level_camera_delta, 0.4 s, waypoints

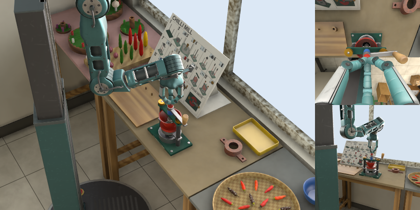R 54 1370 1503, 1 100 0, 5 0 -100, 0, tips 0 -7 153, 6 3 153, -8 4 153. Base. Camera 1590, 0 68 73, 100 0 0

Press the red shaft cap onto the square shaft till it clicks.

R496517501500500502500t500508496i490494495m509495496
